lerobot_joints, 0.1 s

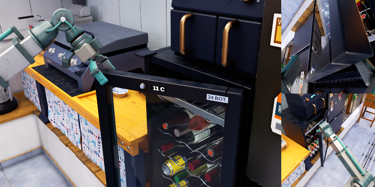R joints 6 119 86 23 -17 -89 27, 646 -129 619, 46 -35 -82, 61 79 0, 96. Torso joints 686. Base. Camera 276 -1023 981, 44 80 -41, 87 -49 -5
{"j1.pos": 5.8, "j2.pos": 119.5, "j3.pos": 85.8, "j4.pos": 22.9, "j5.pos": -17.3, "j6.pos": -88.8, "j7.pos": 27.4, "grip.pos": 100, "t1.pos": 685.9, "forward.pos": 0.0, "left.pos": 0.0, "turn_left.pos": 0.0}

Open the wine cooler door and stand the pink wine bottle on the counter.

{"j1.pos": 13.2, "j2.pos": 122.3, "j3.pos": 61.2, "j4.pos": 0.9, "j5.pos": -11.5, "j6.pos": -89.2, "j7.pos": 17.6, "grip.pos": 100, "t1.pos": 685.9, "forward.pos": 0.0, "left.pos": 0.1, "turn_left.pos": 0.0}
